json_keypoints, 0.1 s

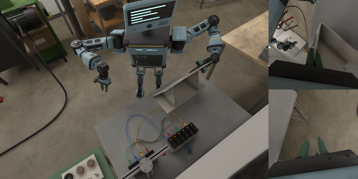R 408 -337 116, 33 -12 -94, -33 -95 0, 30. L 187 375 127, 35 -80 -48, 65 58 -49, 3. Base. Camera 1080 119 1119, -56 -16 -81, -14 98 -10
{"right": {"points": [369.0, -323.3, 228.2, 416.2, -313.8, 115.5, 400.0, -360.8, 115.7]}, "left": {"points": [145.3, 471.3, 185.0, 194.4, 381.3, 121.5, 179.4, 368.1, 132.7]}, "base": [0.0, 0.0, 0.000]}

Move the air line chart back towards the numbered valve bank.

{"right": {"points": [369.1, -323.4, 228.0, 416.2, -313.9, 115.3, 400.0, -360.9, 115.5]}, "left": {"points": [143.8, 470.1, 159.2, 192.4, 378.5, 98.0, 179.1, 367.1, 107.7]}}
